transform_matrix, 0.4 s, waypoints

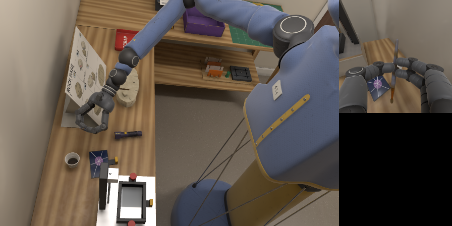R 809 -124 180, 47 75 -46, 85 -53 0, 1, tips 0 -13 158, 15 10 160, -15 10 160. Base. Camera 722 578 1290, -20 -58 -79, -98 9 18
matrix: 0.249 0.845 0.473 0.809 0.392 -0.534 0.749 -0.124 0.886 -0.001 -0.464 0.180; gripper: 0.001; thumb: 0.000 -0.013 0.158; index: 0.015 0.010 0.160; middle: -0.015 0.010 0.160
base: 0.000 0.000 0.000

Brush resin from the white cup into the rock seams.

matrix: 0.233 0.841 0.487 0.869 0.358 -0.540 0.761 -0.045 0.904 -0.003 -0.428 0.187; gripper: 0.000; thumb: 0.000 0.005 0.146; index: 0.015 -0.006 0.149; middle: -0.015 -0.004 0.153
